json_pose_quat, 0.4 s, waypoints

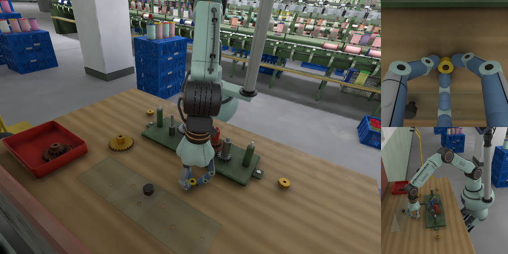R 500 272 15, 0 0 -100, 49 87 0, 21, tips 0 -17 147, 17 10 147, -17 10 147. Base. Camera 841 449 446, -72 -42 -55, -54 84 8
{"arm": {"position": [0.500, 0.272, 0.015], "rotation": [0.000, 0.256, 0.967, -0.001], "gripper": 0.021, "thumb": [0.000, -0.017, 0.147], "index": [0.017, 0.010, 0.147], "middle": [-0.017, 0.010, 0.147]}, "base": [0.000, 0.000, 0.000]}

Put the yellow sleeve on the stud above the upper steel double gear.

{"arm": {"gripper": 0.003, "thumb": [0.000, -0.005, 0.141], "index": [0.003, 0.002, 0.139], "middle": [-0.003, 0.001, 0.138]}}
